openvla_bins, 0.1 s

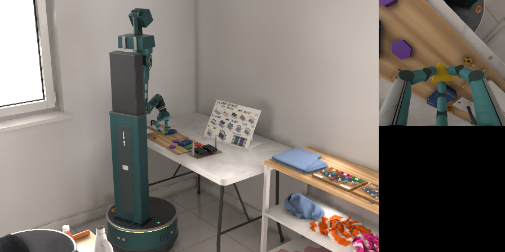R -188 37 3699, 0 95 32, -71 -22 67, 28, tips 0 -22 152, 19 11 152, -19 11 151. Base. Camera 1288, 0 -95 -32

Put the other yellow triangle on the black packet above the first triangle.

135 125 118 128 137 130 23 128 128 128 128 128 128 128 128 128 128 128 128
